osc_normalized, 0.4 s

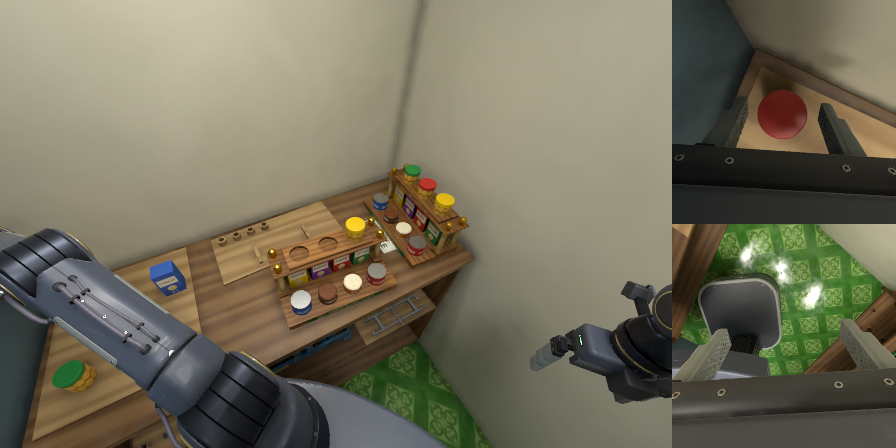R 309 -287 233, 0 0 -100, 0 -100 0, 110. L 119 886 90, 13 35 -93, 94 -34 0, 70. Base. Head 23 46. Camera 45 33 727, 63 27 -73, 39 -92 0

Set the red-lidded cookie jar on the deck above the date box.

[0.000, 0.000, 0.000, 0.000, 0.000, 0.000, -1.00, 0.001, -0.004, -0.187, 0.000, 0.000, 0.000, -0.27, 0.000, 0.000, 0.000, 0.000, 0.000]
